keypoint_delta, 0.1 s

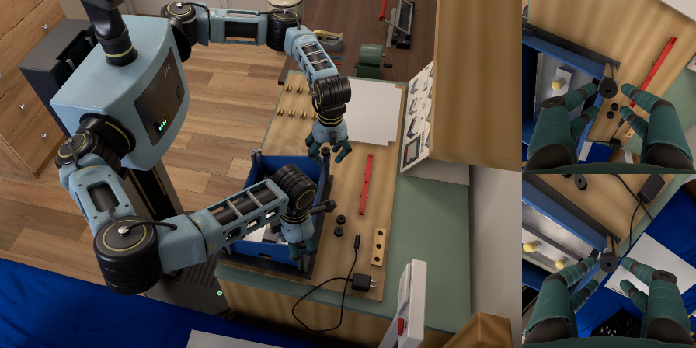R 6 831 430, 0 100 0, 34 0 -94, 32, tips 19 -24 131, 19 24 131, -19 24 131, -19 -23 131. L 103 831 687, 0 100 0, 100 0 10, 32, tips 18 24 131, 19 -24 131, -19 -24 131, -19 24 131. Base. Camera 1793, -7 79 61, 100 9 0

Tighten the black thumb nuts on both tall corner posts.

R506501491477499481526500518t500500500i500501500m500500500r500501500 L509501505493499529511499466t500501500i500499500m500500500r500500500 B500500500
